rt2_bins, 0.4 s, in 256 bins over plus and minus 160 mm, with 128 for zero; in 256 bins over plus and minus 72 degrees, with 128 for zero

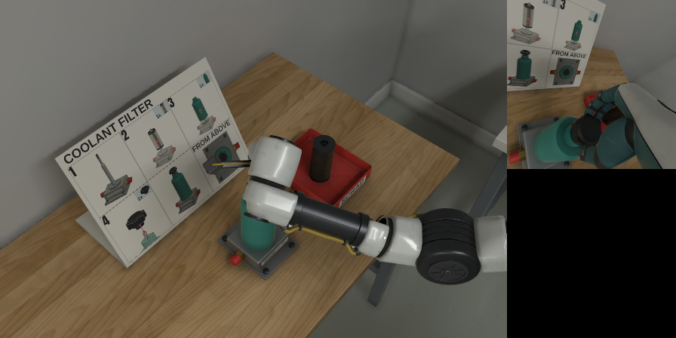R 654 -274 1080, 0 0 -100, 33 -94 0, 38, tips 12 20 124, 24 73 125, 6 73 125, -10 43 56, -22 42 51. Base. Camera 494 368 1945, 16 -61 -78, -96 -26 0

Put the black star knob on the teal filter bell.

0 129 128 128 128 128 125 118 125 103 133 129 142 130 129 142 131 128 128 129 128 128 129 128 128 128
